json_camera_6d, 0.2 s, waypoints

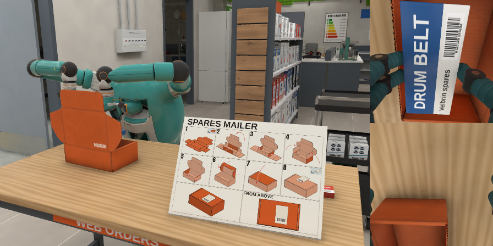R -530 -12 1590, -1 99 15, 47 -13 87, 126, tips 0 -75 146, 12 74 147, -12 74 147. L -321 31 1448, 1 97 24, -48 22 -85, 52, tips 0 34 145, 12 -35 146, -12 -35 146. Base. Camera 501, -1 -97 -24
{"right": {"position": [-0.530, -0.012, 1.590], "rotation": [-0.883, -0.083, 0.463, 0.470, -0.131, 0.873], "gripper": 0.126, "thumb": [0.000, -0.075, 0.146], "index": [0.012, 0.074, 0.147], "middle": [-0.012, 0.074, 0.147]}, "left": {"position": [-0.321, 0.031, 1.448], "rotation": [0.879, 0.107, -0.464, -0.476, 0.221, -0.851], "gripper": 0.052, "thumb": [0.000, 0.034, 0.145], "index": [0.012, -0.035, 0.146], "middle": [-0.012, -0.035, 0.146]}, "base": [0.000, 0.000, 0.000]}

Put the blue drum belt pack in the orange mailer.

{"right": {"position": [-0.529, -0.012, 1.590], "rotation": [-0.883, -0.083, 0.463, 0.470, -0.131, 0.873], "gripper": 0.126, "thumb": [0.000, -0.075, 0.146], "index": [0.012, 0.074, 0.147], "middle": [-0.012, 0.074, 0.147]}, "left": {"position": [-0.341, 0.047, 1.450], "rotation": [0.876, 0.109, -0.470, -0.482, 0.207, -0.851], "gripper": 0.038, "thumb": [0.000, 0.020, 0.142], "index": [0.012, -0.023, 0.144], "middle": [-0.012, -0.021, 0.144]}, "base": [0.000, 0.000, 0.000]}
